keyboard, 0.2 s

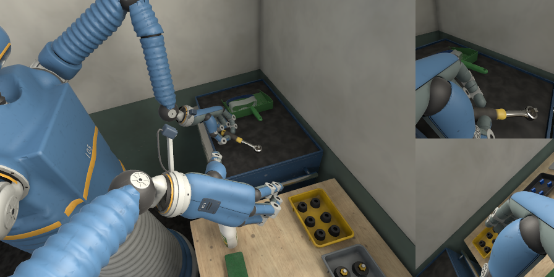R 20 518 385, 29 56 77, 81 29 -51, 154, tips 26 -17 196, 37 167 199, 7 168 200, -22 168 194. L -7 756 777, 53 80 -30, -50 0 -87, 8, tips 29 -51 176, 32 -98 178, 11 -72 101, -18 -69 90. Camera 849, -11 69 71, 99 15 0

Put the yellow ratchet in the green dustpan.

L> d6 r6 w16 e2 x8
